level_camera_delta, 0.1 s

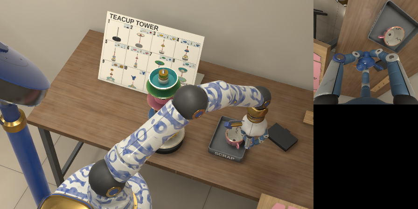R 305 1537 1063, 1 100 0, 42 0 91, 20, tips 0 -15 146, 16 9 146, -17 10 146. Camera 1686, -1 78 63, 100 2 0

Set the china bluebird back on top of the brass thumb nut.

R465457510500481501485t500509496i487493494m514492493
